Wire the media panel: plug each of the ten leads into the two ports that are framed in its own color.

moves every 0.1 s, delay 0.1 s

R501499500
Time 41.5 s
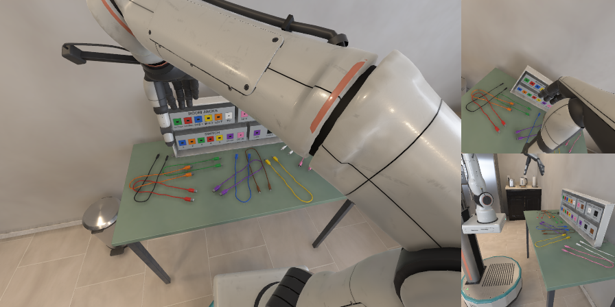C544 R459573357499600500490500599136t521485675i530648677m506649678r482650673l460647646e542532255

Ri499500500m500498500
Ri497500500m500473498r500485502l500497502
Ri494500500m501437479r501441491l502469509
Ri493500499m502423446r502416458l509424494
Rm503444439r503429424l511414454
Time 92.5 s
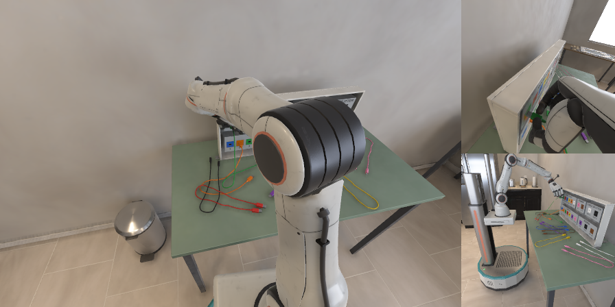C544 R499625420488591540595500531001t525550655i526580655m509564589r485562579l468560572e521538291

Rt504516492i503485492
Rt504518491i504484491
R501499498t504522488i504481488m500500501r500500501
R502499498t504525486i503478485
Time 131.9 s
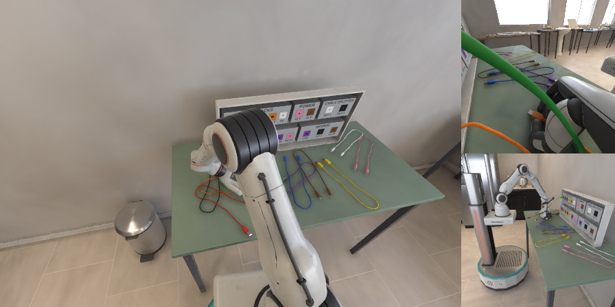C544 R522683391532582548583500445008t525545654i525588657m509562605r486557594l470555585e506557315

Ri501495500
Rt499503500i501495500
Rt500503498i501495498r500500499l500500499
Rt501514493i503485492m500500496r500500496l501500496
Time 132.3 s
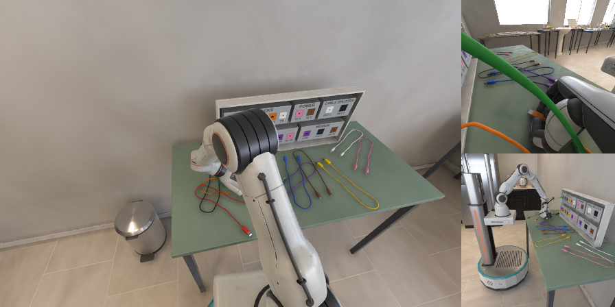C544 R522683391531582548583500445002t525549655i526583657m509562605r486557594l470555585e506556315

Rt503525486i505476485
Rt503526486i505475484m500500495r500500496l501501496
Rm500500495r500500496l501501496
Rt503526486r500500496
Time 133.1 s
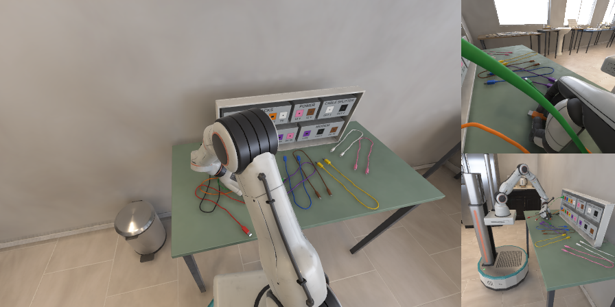C544 R522682391532582548583500444000t524551654i526582656m509562595r486558585l470558576e506556314

R501484499t503519491i504481489m500500496r499501496l500501497
R501480500t502514493i503485492m500501496l500501497
R501477500t502512495i503487494m500501496r500501496l500501497
R501476499m500502498r500502498l500501498
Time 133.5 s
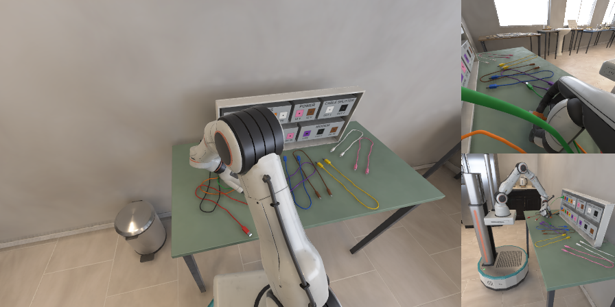C544 R521675391532582548583500445000t524551654i526582657m509563590r486559581l469559573e508552310

R501478499
R501482499
R501488499t502515493i501485491r499501500l500500501
Rt502512495i501487493
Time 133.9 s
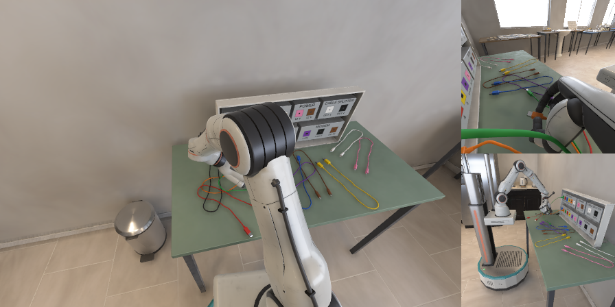C544 R522666391532582548583500444000t524551654i527582657m509564588r486560579l469560571e510549307

hold
hold
R507491502500496500500
R514482504500491500500
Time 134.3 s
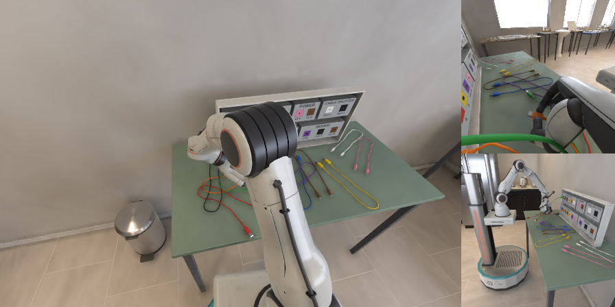C544 R522666391532582548583500444001t524551654i526582657m509564588r485561579l468560572e510549307

R520474505500487500500t502514494i503486492
R523470507500485500500
R525467508500484500500t502516492i503483490m500500501r500501500
R526465509501484500500t503519491i504481489
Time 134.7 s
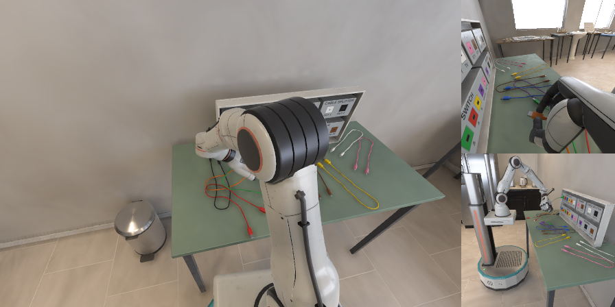C544 R530654395521582553593500463000t524551654i526582657m509564588r485561579l468560572e521539294

R526465509501483499500t504522489i505479487
R526465509500483499500t504524487i505476485
R527465509500483499500t504526485i506474483
R527465509500483500500
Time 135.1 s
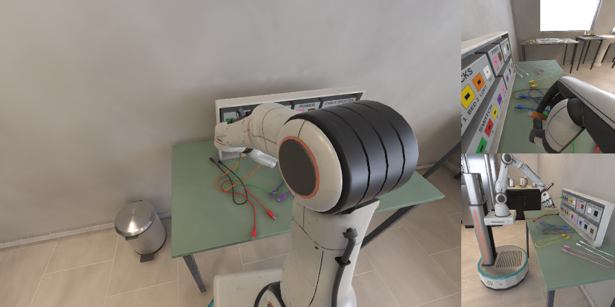C544 R540639400506582557599500489000t524551654i526582657m509564589r485561580l468560572e531533278

R526465509501484500500
R525466510501484499500
R520473516501486499500
R515481523501489500500
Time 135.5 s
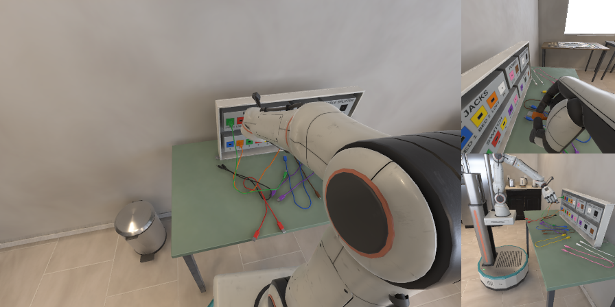C544 R550625405492582557599500514000t523551654i526582657m509564589r485561580l468560572e535532266

R506494526500494500500
R499503525
R495508523501500500500
R496507519
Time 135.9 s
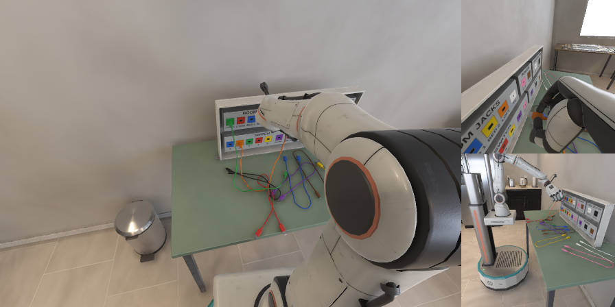C544 R551623415487582556597500523000t523551654i526582657m509564589r485561580l468560572e535533274

R498504511
R499501504t504525487i505475484m500500499r500500499
Rt504522488i505478486
Rt504518491i504481489m500501498r500501498l501501498
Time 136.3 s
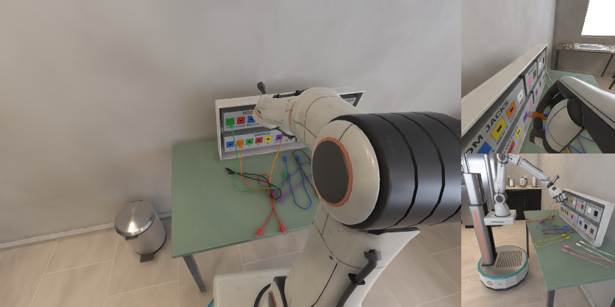C544 R550625420487582556597500523000t523552654i526582657m509564589r485561579l468560572e534533278

Rt503513494i502485492m500501498r500502498
Rt503512495i503487493m500500499r500501499l501500499
Rm500499501l501499501
R500499500
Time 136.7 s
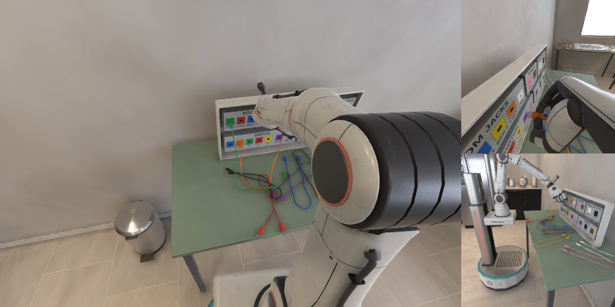C544 R550625420487582556597500522001t523551654i526582657m509565587r486562578l469560571e534533278

R498499507499502500500
R496500513499504499500
R495500516499505499500t503513494i502486492r500499501
R496500515500505500500t503516492i502483490m500500501
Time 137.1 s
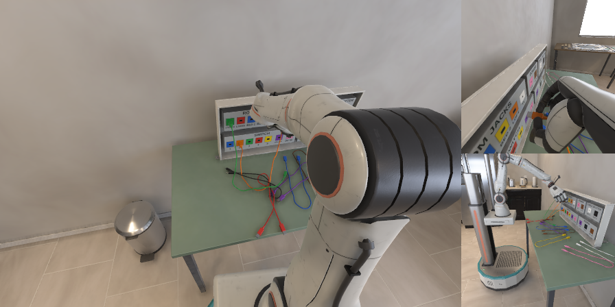C544 R549625423490582556598499519000t523551654i527582657m509564588r486562578l469560571e533535284

R496499514500504500500t503518491i503481488
R497499513500503500500t504521489i504478486
R498499509t504524487i505476484
R499499506t505526485i506474482
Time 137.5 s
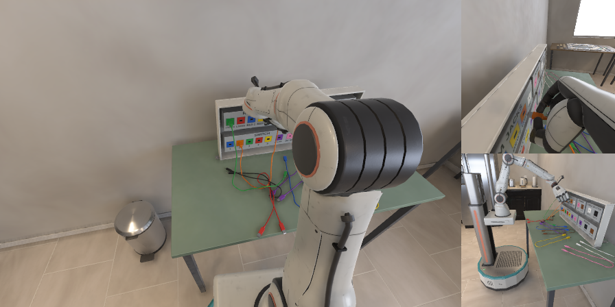C544 R548626430493583556599499513000t523551654i526582657m509564589r486561579l469560572e532537290

R499498504t505524487i504476484
R499499502500500500500t504520490i503479487m500501498r499501498l500500499
R500499501t504516493i503483490m500501497r499501497l500501498
Rt503511495i502487492r499502498l500501499
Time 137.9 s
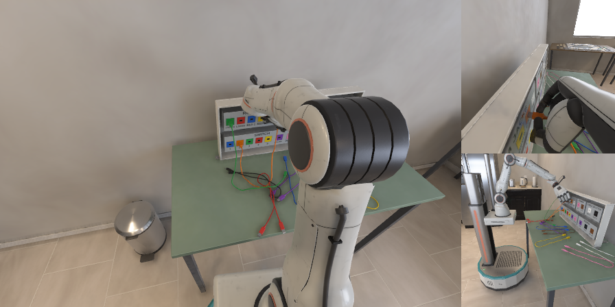C544 R547626431493583556599499513000t523552654i527582657m509565588r486561579l468560571e532537292

Rt504514494i502484491m500499500r500501500
Rt504512495i503487493r500500501l501499501
Rt503512495m500500502l501499501
Rl501499501
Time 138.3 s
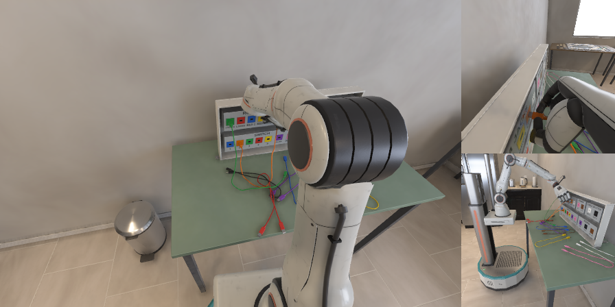C544 R547625432493583556599499513000t523551654i526582657m509564587r486562578l468560571e532537292

Rm500500501
R501498501
R502498502
R502498502t503514494i502485491r500500501l501500501
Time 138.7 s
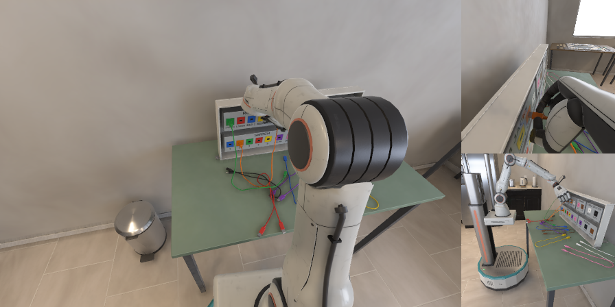C544 R548625432493583556599499513000t523551654i527582657m509564588r486562579l468560571e532537292

R501499503t504517492i502482489
R501500504t505519490i503480487
R501501503t506522489i505477486
R498501502500498500500t507525487i506475483
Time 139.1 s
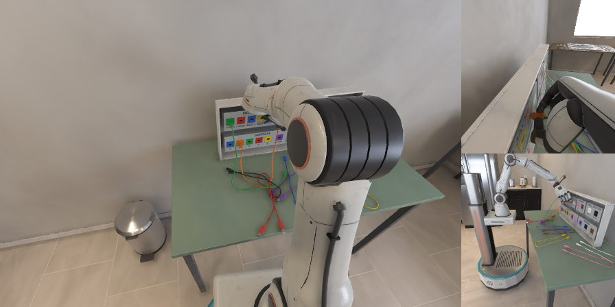C544 R548625433493583556599499513000t522552654i526582657m509564588r486562580l469560572e532538293

R496500502500496500500t507526486i504474482
R496499502500495500500
R497497502500496500500i506474483
R499496504
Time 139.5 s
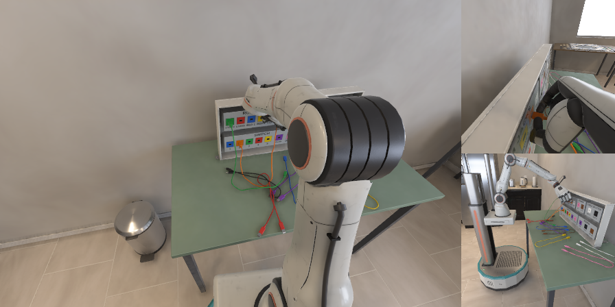C544 R547626434490583556598499518000t523551654i526582657m509564588r486562580l469560572e532537292

R501496504
R503497503
R503498502
R502499502
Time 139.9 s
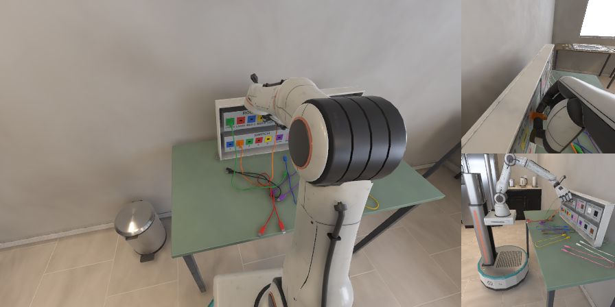C544 R547625435490583555598500519000t523551654i526581657m509564588r486562580l469560572e532538293

R501500502
R500499502
R499499501
R499499501
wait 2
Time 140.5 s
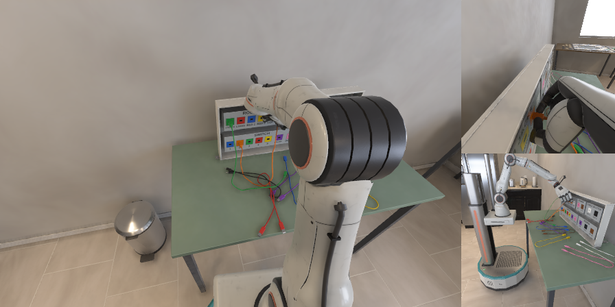C544 R547625435490583556598499519000t523551654i526581657m509564588r486562580l469560572e532538293

R499498503
hold
R500499501500499500500
R501499498t504520490i504480488
Rt501507497i501493497
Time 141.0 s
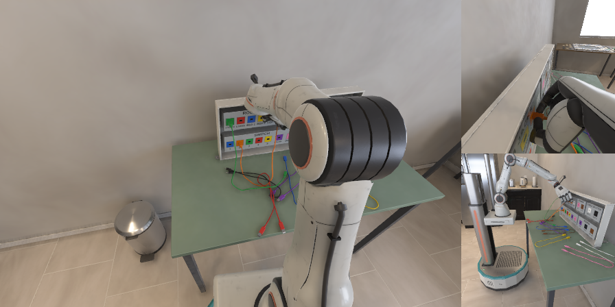C544 R547625435489582556598499519000t523551654i526581657m509564588r486562580l469560572e532537292

Rt499499500i499500500
R500499499t499498500i499502500
Rt500498500i500502500
Rt500498500i500502500
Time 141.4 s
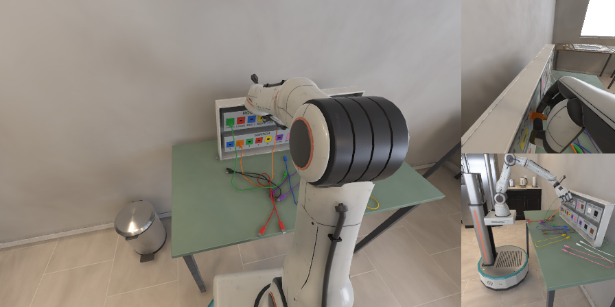C544 R547625434489583555598499519004t522549654i526584657m509564588r486562580l469560572e532537292

Rt500496500i499503500
Rt500497500
Rt501499500i500503499m500499505r500498503l501498503
Ri500501499m500497510r500498504l500498505
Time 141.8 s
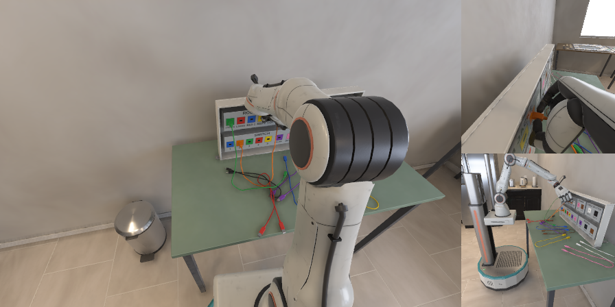C544 R547625434489583555598499520008t522546654i525586657m509564589r486561580l469560572e532537292

R501498497t502499500i500502499m500498512r500497509l501497508
R502492491t501497500i499503500m500499510r500499506
R504486483m500500507r500500505l501500504
R506483471m500500503r500500503l501500502
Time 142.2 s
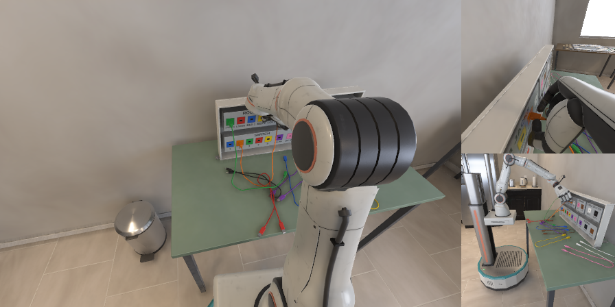C544 R548623431490583555598499520010t524544654i525590657m509561603r486559589l469556581e533536288

R509484462t500499500m499501502r500500503l500500502
R510486456r500500503l500500502
R510490455r500499502l500500502
R510492458m500500501r500499502
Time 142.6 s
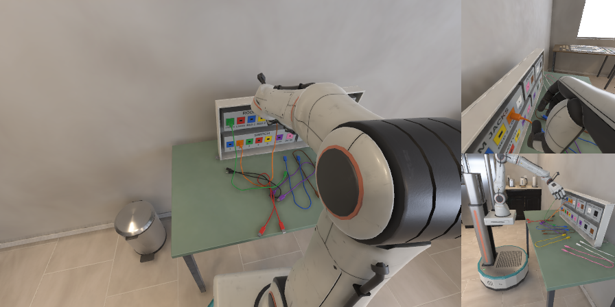C544 R552617413489582556598499520012t524543654i524591657m509562605r486558592l469556583e535532269

R509493463l501499501
R507495470r500499501l501499501
R505496476
R503498487
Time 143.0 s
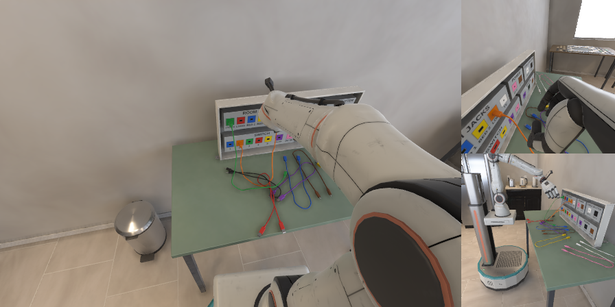C544 R555614400489582556598499520012t524543654i524591657m509562605r486557594l470555585e536532255

R502499496
hold
hold
R501511498499503500500
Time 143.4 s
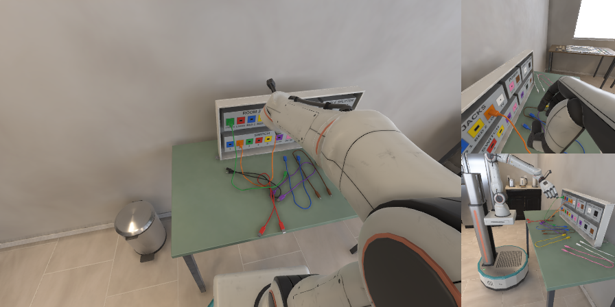C544 R555614399489583555598499520012t524543654i524591657m509562605r486557594l470555585e536532254

R501523496499507500500
R501535495500510500500
R501541495500512500500
R502547494499513500500
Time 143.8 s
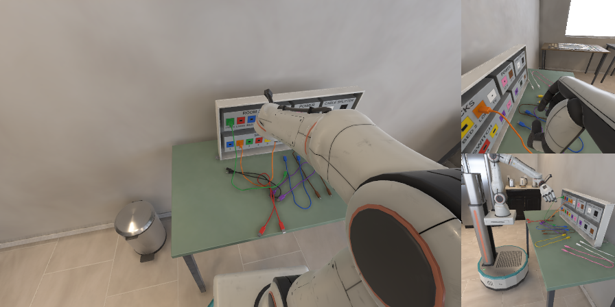C544 R556628397497583556600500506012t524543654i524591657m509562605r486557594l470555585e535532263

R502547494498514500500
R502548493498514500500
R502548493499514500500
R502544494499512500500
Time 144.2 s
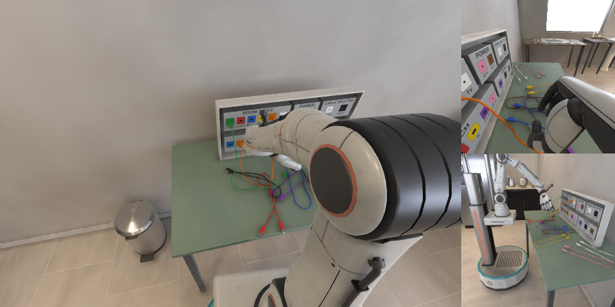C544 R558649394509584553599500484012t524543654i524591657m509562605r486557594l470555585e532534281

R502539495499511500500
R502532496499510500500
R501527496499508501500
R501521496499506501500
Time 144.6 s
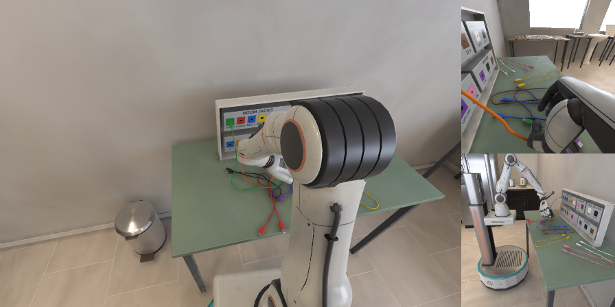C544 R559665392516585551595500470012t524543654i524591657m509562605r486557594l470555585e529539295

R501516497499505500500
R501509498
hold
hold
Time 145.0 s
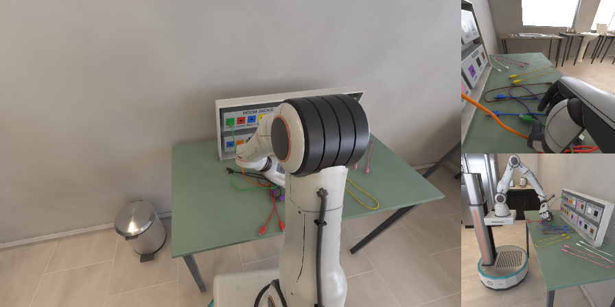C544 R559669391519585549594499465012t524543654i524591657m509562605r486557594l470555585e528541299

R500499499
hold
hold
R505505505501498501500
R509510511501497501500
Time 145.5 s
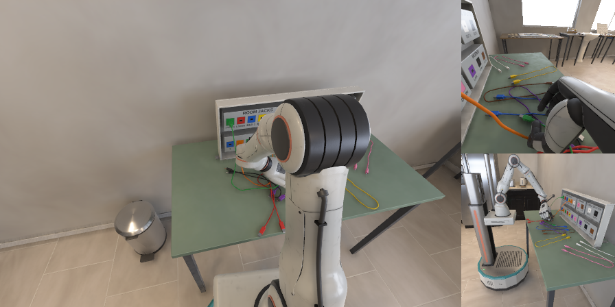C544 R559670392518585549594500466012t524543654i524591657m509562605r486557594l470555585e528541300

R511512512500496500500
R510512511500496500500
R508514508501497500500
R504517505
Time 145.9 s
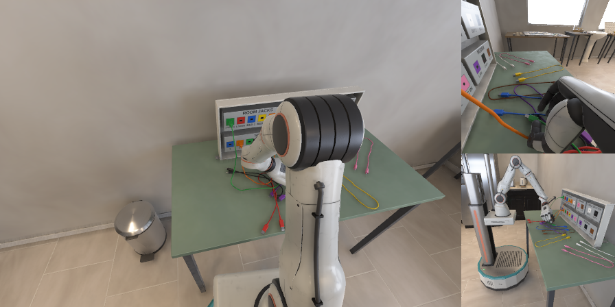C544 R563675397515585551596501471012t524543654i524591657m509562605r486557594l470555585e530544306

R497515504
R491511504t501499501
R489508504500499500500
R492507503
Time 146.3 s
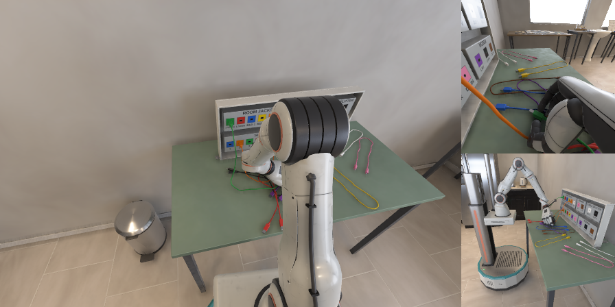C544 R561681399515585551596501472012t525542655i524591657m509562605r486557594l470555585e528547310

R496504501
hold
Rt499501500
R500501499
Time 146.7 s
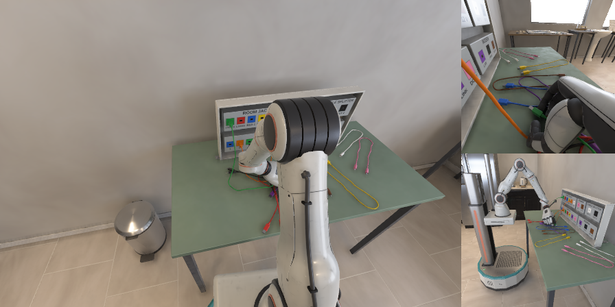C544 R559683400514585551596501472013t526542655i524591657m509562605r486557594l470555585e527548311

R500500499t498501500
R500493499
R501486499500501500500t498500499i500499499
R506486498500502500500
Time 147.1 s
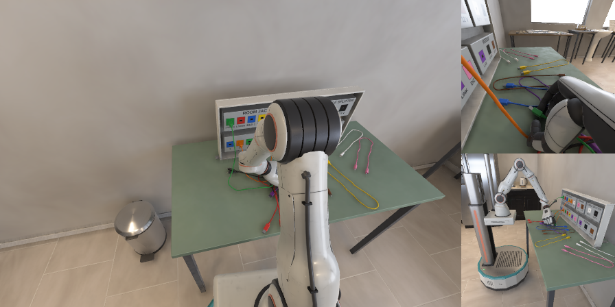C544 R559681400514585551596501472012t524543655i524591657m509562605r486557594l470555585e528546309

R511490498500504500500i500499500
R515495498500505500500t501500500
R515499498500506500500
R510504498
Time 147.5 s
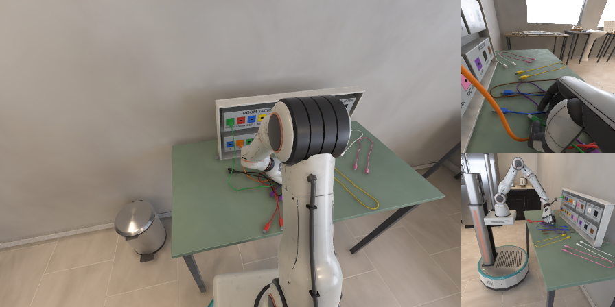C544 R564678399517585550594501466012t524543654i524591657m509562605r486557594l470555585e530546309

R504506498
R501504499501501500500
hold
R500500499t500499501
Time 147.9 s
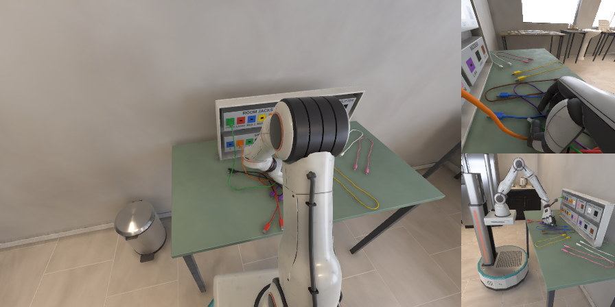C544 R566679399518585550593501464011t525543654i524591657m509562605r486557594l470555585e530547311

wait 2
Rt499499501
hold
R500500500
R499501501
R497501502
R497501502t499498501
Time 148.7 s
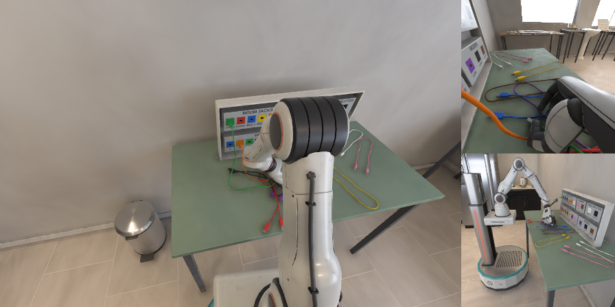C544 R566679400518585550593501464011t525544654i524591657m509562605r486557594l470555585e529547311

R497501502
R496501502
R496502502t498497502
R496503502t498497502
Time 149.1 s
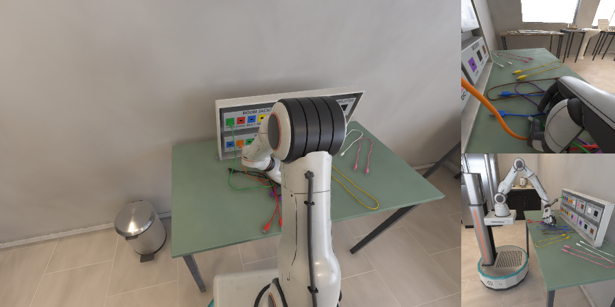C544 R564679401518585550593501464012t525543654i524591657m509562605r486557594l470555585e529548311

R497503502
R498501502
R499500500t501501499
hold
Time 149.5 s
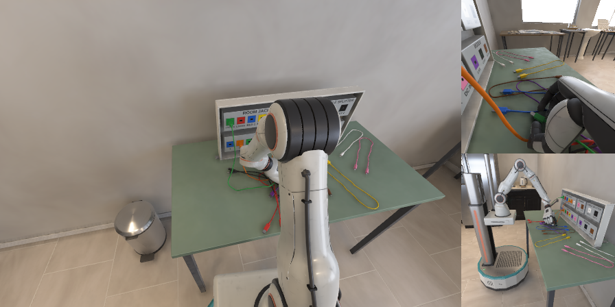C544 R563681401518585550593501464014t523541656i524591657m509562605r486557594l470555585e528549313

Rt501502499
hold
R500500497500501499500
R499500494499503499500
R498503494499504499500
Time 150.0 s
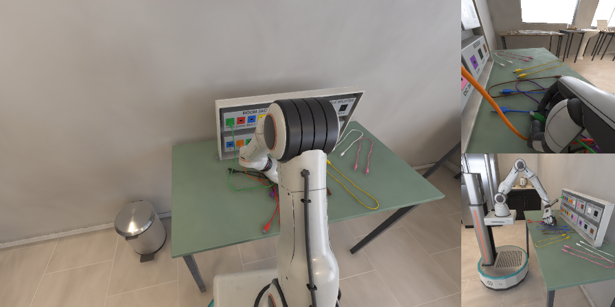C544 R563681400520585549593500462012t524543655i524591657m509562605r486557594l470555585e527549313

R499507496
R500507498500501500500
hold
Ri500501501
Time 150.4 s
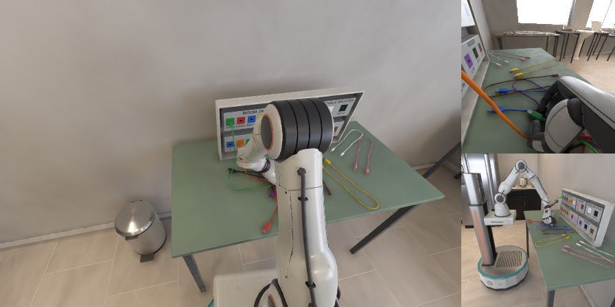C544 R562682400522585548592499460011t525543655i525589656m509562605r486557594l470555585e527550315

Ri499501501
Ri499502501
Rt500505500i500496501
Ri500496501
hold
Rt499503500i499502501
